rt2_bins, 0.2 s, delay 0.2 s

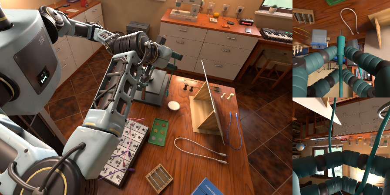R 554 7 1231, 61 62 -50, -71 70 0, 0, tips 19 -3 107, 19 6 110, -19 5 108, -19 -4 108. L 468 60 1054, 54 -53 -65, 71 71 2, 4, tips 19 9 130, 19 -11 130, -19 -4 130, -19 5 130. Base. Camera 411 -461 1520, 10 68 -72, 99 -9 5

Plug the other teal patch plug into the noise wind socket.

0 128 128 128 128 128 128 255 128 128 128 128 128 128 128 128 128 128 128 128 128 128 128 128 128 128 216 128 134 128 128 122 128 128 121 128 128 135 128 128 128 128
